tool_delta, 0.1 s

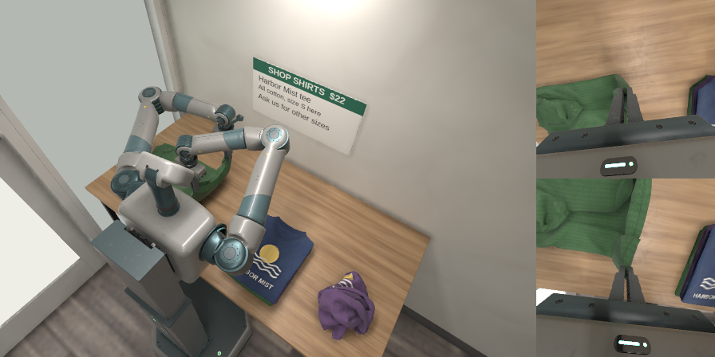R -280 1115 836, -1 100 1, 82 2 -57, 6. L -150 1117 1026, -1 100 1, 82 2 -58, 8. Base. Camera 1319, 3 78 63, 100 -4 0

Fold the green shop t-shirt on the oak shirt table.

R500469472499500500499 L501468472499500500498 B500500500
